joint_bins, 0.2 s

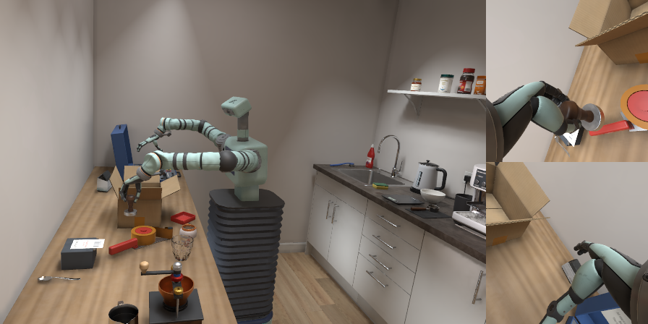R joints 69 95 -53 109 107 -69 46, 503 -357 279, -1 0 -100, 98 18 -1, 81, tips 13 -31 89, 18 110 90, 4 110 91. L joints 87 76 -81 81 110 -54 6, 619 353 225, 9 14 -99, -87 49 0, 25, tips 13 -19 104, 18 -58 105, 3 -57 105. Torso joints 267. Base. Camera 634 1809 733, -31 -92 -21, -95 30 9

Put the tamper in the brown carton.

128 128 128 128 128 128 128 255 128 128 128 128 128 128 128 128 128 142 122 131 128 143 113 124 33 128 128 128 128 128 128 128 128 128 128 128 128 128
